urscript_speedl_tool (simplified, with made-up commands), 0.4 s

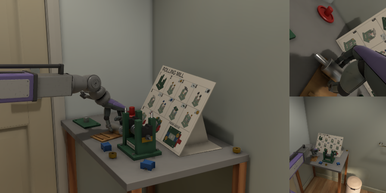R -120 525 1554, 10 99 -12, 75 0 67, 43, tips 15 18 122, 24 80 123, 6 73 123, -9 31 78, -19 32 70. Base. Camera 555, 0 25 97, 100 1 0

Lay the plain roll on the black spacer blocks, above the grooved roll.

speedl(in_tool([0.000, 0.000, 0.000, 0.00, 0.00, 0.00]), a=5)
rq_move(162)
set_thumb([0.000, 0.015, 0.000])
set_index([0.000, -0.011, 0.000])
set_middle([0.000, 0.000, 0.000])
set_ring([0.000, 0.000, 0.000])
set_little([0.000, 0.000, 0.000])
set_base([0.000, 0.000, 0.000])
